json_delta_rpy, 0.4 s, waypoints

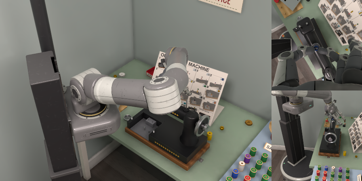R 442 109 289, 1 34 -94, 100 0 1, 9, tips 0 -19 158, 30 106 170, 0 14 160, -30 108 170. Base. Camera -83 -1069 1321, 24 75 -62, 95 -32 -2

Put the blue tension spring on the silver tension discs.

{"arm": {"position": {"x": -1.9, "y": 0.6, "z": -10.0}, "rotation": {"roll": 0.2, "pitch": -0.1, "yaw": -0.1}, "grip": 0.00, "thumb": {"thumb_x": 0.0, "thumb_y": 3.3, "thumb_z": -1.8}, "index": {"index_x": 0.0, "index_y": -0.3, "index_z": 0.2}, "middle": {"middle_x": 0.0, "middle_y": -4.7, "middle_z": -2.5}, "ring": {"ring_x": 0.0, "ring_y": 6.3, "ring_z": -4.9}}, "base": {"forward": 0.2, "left": 0.0, "turn_left": 0.0}}
